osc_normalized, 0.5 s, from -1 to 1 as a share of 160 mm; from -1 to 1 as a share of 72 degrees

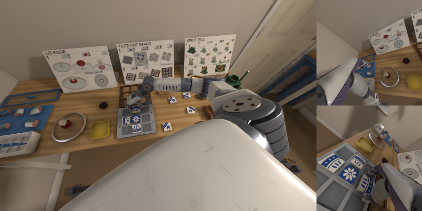R 497 -127 51, 0 0 -100, 41 91 0, 48, tips 15 14 125, 24 77 125, 6 77 126, -10 42 56, -22 41 51. L 522 276 448, 0 0 -100, -100 0 0, 96, tips 15 12 123, 21 -106 124, 4 -106 125, -13 -107 122, -28 -104 102. Base. Head -35 57. Camera 107 -39 661, 44 -31 -84, -57 -82 0

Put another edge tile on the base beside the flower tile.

[0.006, 0.032, -0.026, 0.000, 0.000, -0.015, 0.32, 0.000, 0.000, 0.000, 0.000, 0.000, 0.000, 0.000, 0.000, 0.000, 0.000, 0.000, 0.000, 0.000, 0.000, 0.000, 0.000, 0.000, 0.000, 0.000, 0.000, 0.000, -1.00, 0.000, 0.000, 0.000, 0.000, 0.000, 0.000, 0.000, 0.000, 0.000, 0.000, 0.000, 0.000, 0.000, 0.000, 0.000, 0.000, 0.000, 0.000, 0.000, 0.000]
